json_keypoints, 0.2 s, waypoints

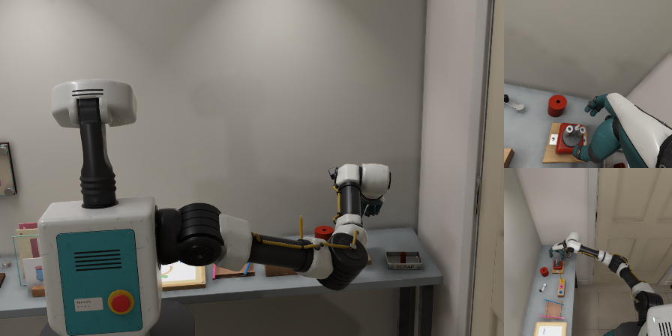R 547 -597 112, 16 23 -96, 93 -35 7, 66, tips 15 6 125, 24 88 126, 6 87 126, -10 41 63, -21 39 57. Base. Camera -1294 -213 992, 93 -6 -36, -8 -100 -4
{"arm": {"points": [527.5, -624.4, 227.0, 506.2, -582.2, 108.6, 586.8, -612.2, 114.9], "thumb": [14.8, 6.3, 124.6], "index": [24.2, 87.6, 125.5], "middle": [6.5, 87.3, 125.7], "ring": [-9.8, 41.2, 63.2], "little": [-21.3, 39.2, 56.8]}, "base": [0.0, 0.0, 0.000]}

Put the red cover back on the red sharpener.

{"arm": {"points": [531.5, -619.8, 242.0, 510.1, -577.9, 123.3, 590.1, -611.7, 128.8], "thumb": [14.8, 5.6, 124.6], "index": [24.2, 88.1, 125.5], "middle": [6.4, 87.3, 125.8], "ring": [-9.8, 41.0, 64.4], "little": [-20.8, 38.8, 58.2]}}
